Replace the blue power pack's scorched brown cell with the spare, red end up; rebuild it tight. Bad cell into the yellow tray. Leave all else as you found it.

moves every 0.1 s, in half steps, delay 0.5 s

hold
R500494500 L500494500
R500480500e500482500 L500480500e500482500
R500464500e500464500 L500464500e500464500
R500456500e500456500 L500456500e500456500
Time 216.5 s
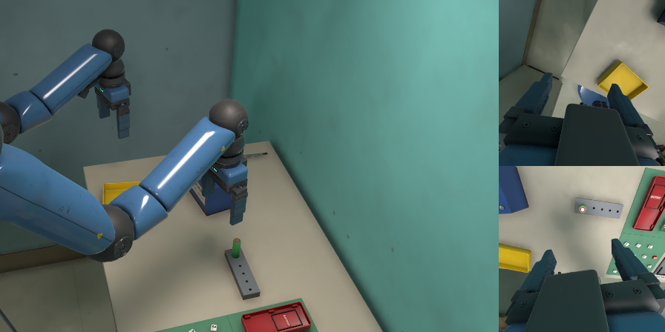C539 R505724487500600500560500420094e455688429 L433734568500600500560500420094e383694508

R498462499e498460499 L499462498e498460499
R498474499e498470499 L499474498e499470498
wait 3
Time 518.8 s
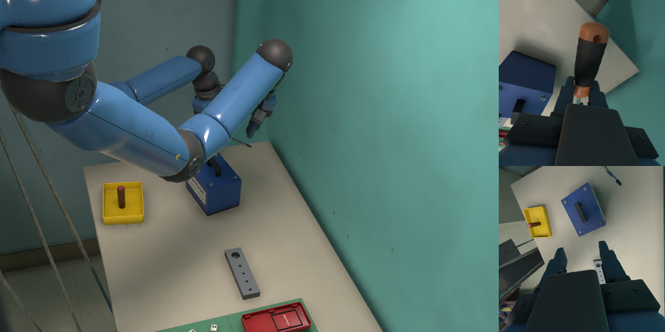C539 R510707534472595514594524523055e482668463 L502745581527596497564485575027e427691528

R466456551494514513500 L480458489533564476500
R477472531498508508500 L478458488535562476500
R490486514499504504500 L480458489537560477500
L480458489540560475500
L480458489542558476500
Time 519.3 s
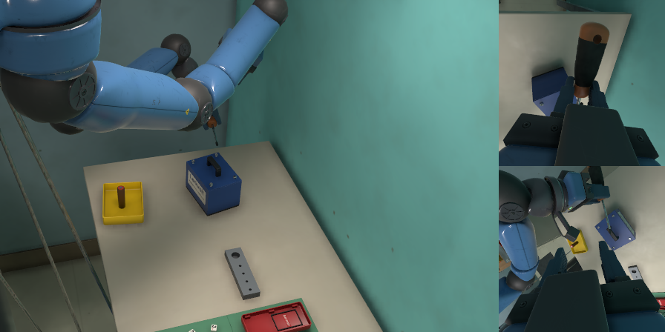C539 R497685558456588518589545496055e484650479 L496733578545589494589456511027e418693522

L480458490544556476500
L478460490546554475500
L478458490546552473500
L480458489548550474500
L480458489550548474500
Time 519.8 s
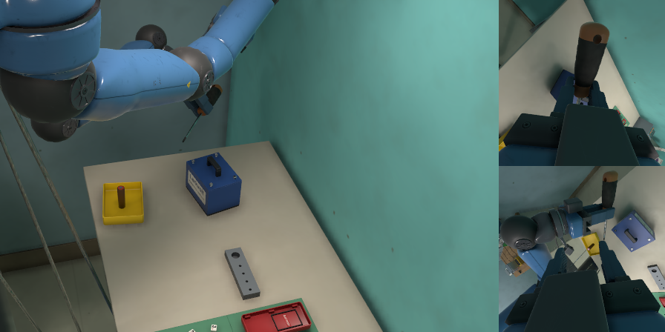C539 R491678566451585518585551488055e484641485 L490722575561579492564446446027e412693515

L480460490552544477500
R498500499 L482462491547540477500
R493508502 L486472492536530483500
R488520505 L491482495524518488500
R481534507 L496492499512508495500
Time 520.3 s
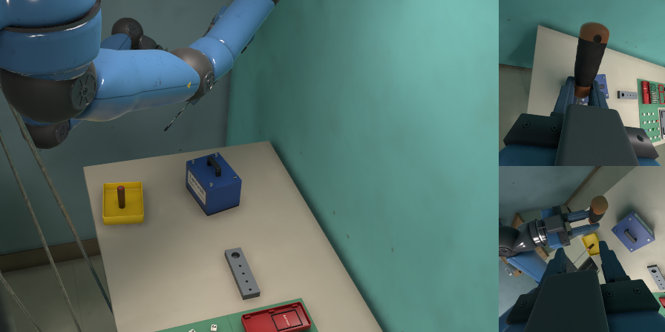C539 R491678566451585518585551488055e484641485 L485710573574567491515471406027e408693508

R475544510
R470548511
R470548511
R477542508
R482534506
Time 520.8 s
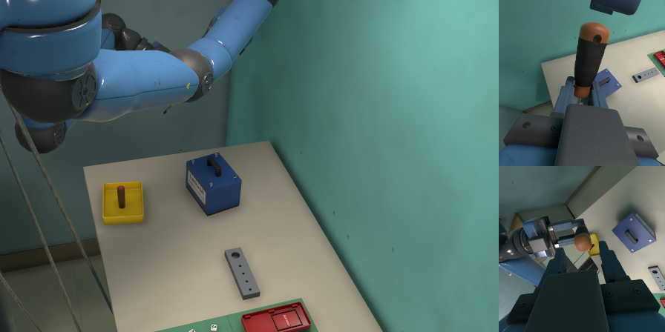C539 R490680566451585518585551488055e483642485 L481702570582557490482508402027e408693504

R486522505
R491512504500500500460
R498506501500500500460
R500500500500500500460
hold
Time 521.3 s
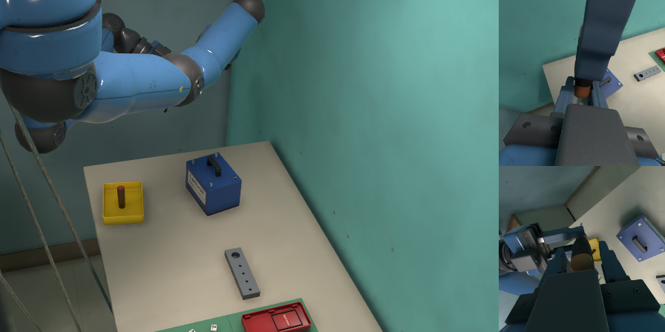C539 R483692569451585518585551488055e479645485 L480702570582556490481510402027e408693504

hold
R501500498500500500460
R501500498500500500469
hold
hold
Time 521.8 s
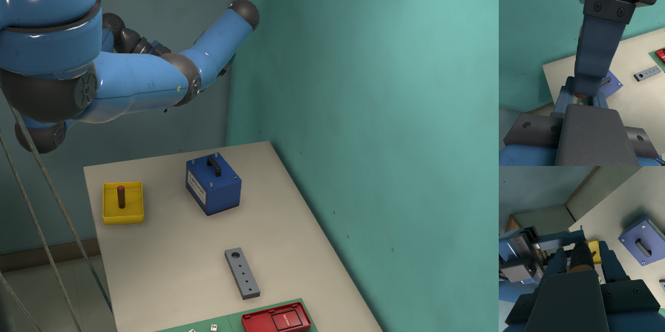C539 R481696570451585518585551488055e478645486 L480702570582556490481510402027e408693504

hold
hold
hold
L498498499501500498528
hold
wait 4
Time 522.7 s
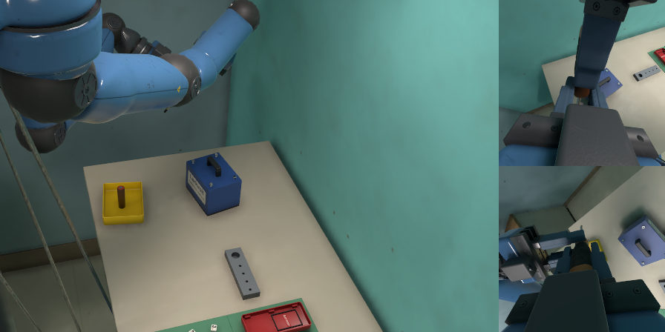C539 R481696570451585518585551489030e478645485 L481702570582557489480510402027e408693505

hold
hold
R502498501503496497500 L491496502
R511500499506488493500 L474488503
R522504494510474486500 L452488508
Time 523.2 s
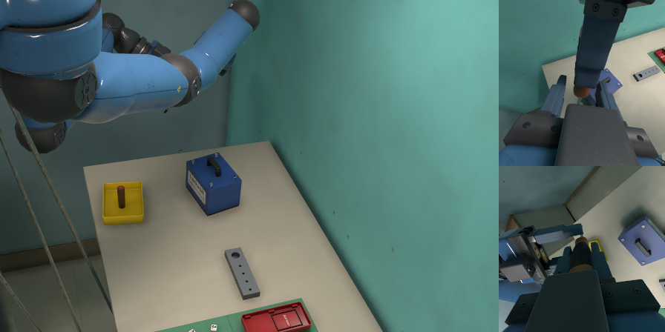C539 R481696570451585518585551488030e478645485 L480702570582556489480510402055e408693504

R536506489516458477500 L437500512
R546510483518444472500 L430524514
R549510478518438470500 L432554515
R549510472516436469500 L438570517
R547512465514434471500 L444572514
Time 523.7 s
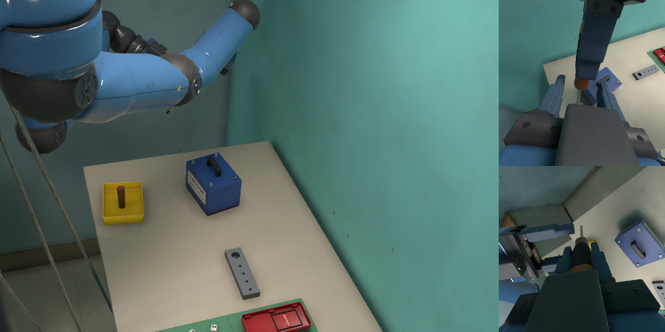C539 R483696569453587518588548495030e478645486 L476700571582556489481510402055e408693504

R546510460512432472500 L454558510
R543510456509432473500 L469540508
R542508451507430475500 L484522504
R539508446503430474500 L494508500
R536510441500430475500
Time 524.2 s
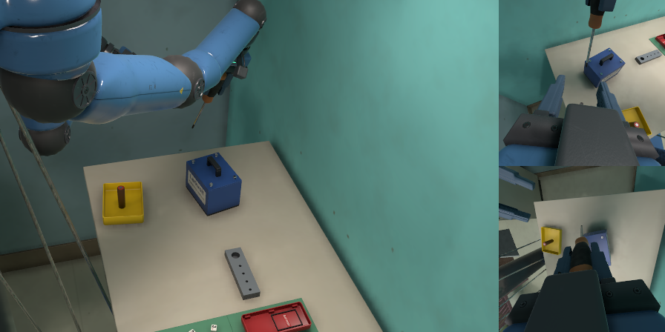C539 R496699564470595512584521550030e480645485 L458711575583555489481510402055e411693503

R533512436497432479500
R527518445496444482500
R516532463497462489500
R507532481497480495500
R503516495
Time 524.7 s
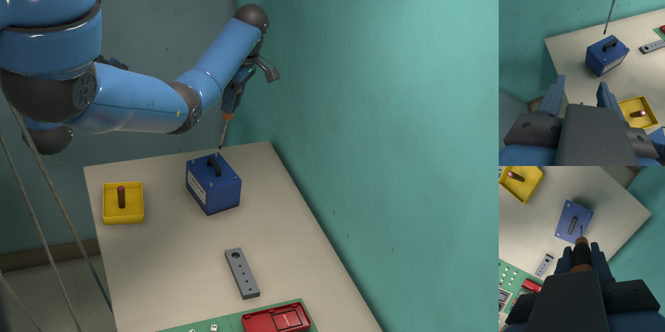C539 R507702551489599505538500593030e479655478 L453719577582556489480510402055e412693503

R500502500
hold
hold
hold
hold
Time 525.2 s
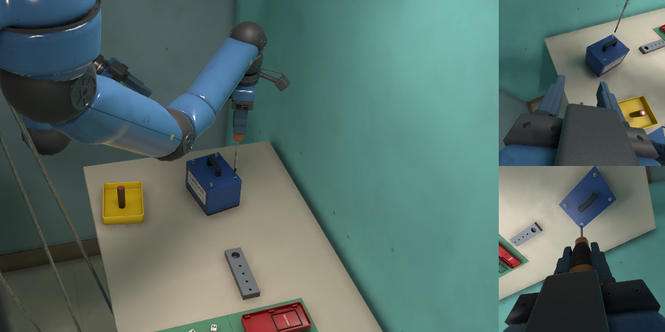C539 R513709540500600500501500600030e477665470 L453719576582556489480510402055e412693503

R498498499
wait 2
R500498500
hold
R500502500
R500518500501498498500
R499530502501504498500
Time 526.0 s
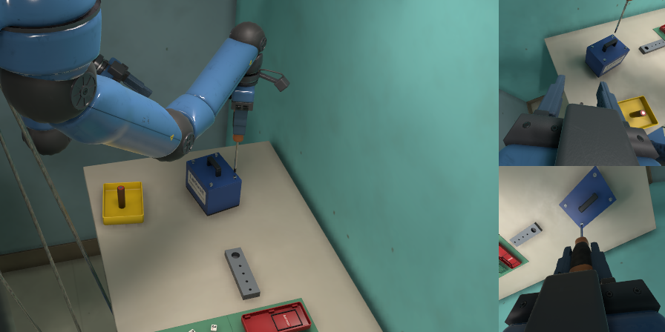C539 R513708540500600500501500600030e477665470 L453719577582556489480510402055e412693503

R499524502500544500500
R502508501500588500500
R501506498500608500500
R501506498500610500500
R501506498500610500500
R501506498500612500500
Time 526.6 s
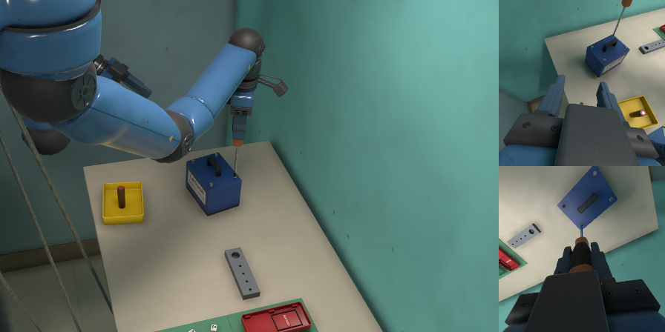C539 R513712541500600500506500600030e476665470 L453719576582556489480510402055e412693503

R501506498500612500500
R501506498500612500500
R499506498500612500500
R499504498500612500500
R499504498499612502500
